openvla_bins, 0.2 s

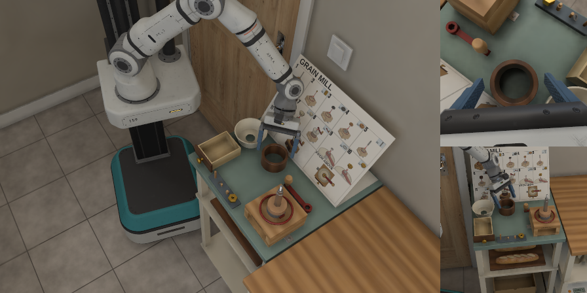R 185 12 1412, -14 89 44, -96 -23 17, 103. Base. Camera 1224, 0 -58 -81

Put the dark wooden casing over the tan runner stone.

128 134 137 128 128 128 239 128 128 128
